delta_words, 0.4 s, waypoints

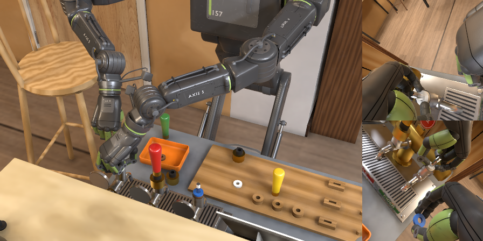R -198 862 922, 0 100 0, -9 0 -100, 17, tips 16 30 124, 24 62 125, 6 63 126, -11 43 57, -22 41 52. L -174 846 801, 7 100 3, 92 -8 39, 9, tips 18 -30 106, 18 -64 107, 6 -44 64, -10 -42 57, -22 -41 52. Base. Camera 985, -1 65 76, 100 2 0

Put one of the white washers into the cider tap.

R right 0 tipaway 0 close 15t501508498i499496499m500495498r500500500l501500500 L up 4 tipaway 0 open 9t499506501i499495500m500501500r499500500l501501501 B500500500
